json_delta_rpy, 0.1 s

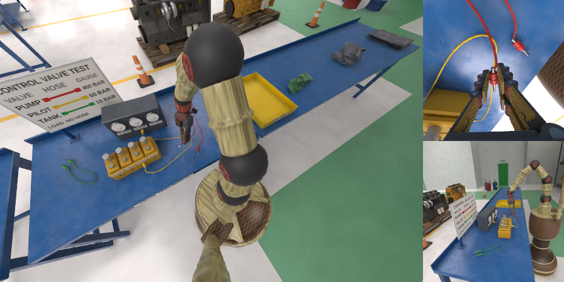R 428 -72 96, -9 26 -96, -99 -10 7, 15. Base. Camera 21 140 823, 33 -37 -87, -74 -67 0

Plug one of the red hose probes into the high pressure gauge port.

{"arm": {"position": {"x": 6.0, "y": 1.7, "z": 0.3}, "rotation": {"roll": -0.2, "pitch": 0.0, "yaw": -4.1}, "grip": 0.00}}
